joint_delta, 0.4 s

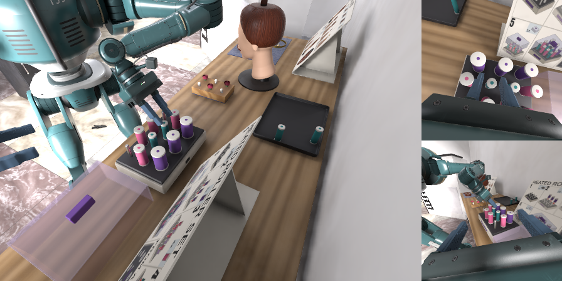R joints 23 27 -5 103 -67 85 -70, 424 -114 216, -6 99 -9, 98 8 21, 110. L joints 93 42 -103 135 -130 101 120, 415 185 133, 56 29 -78, 46 -89 0, 34. Torso joints 268. Base. Camera 897 32 550, -57 38 -73, 55 83 0

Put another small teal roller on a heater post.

R499500500499500500498500 L538699495470488329241500 T501 B500500500
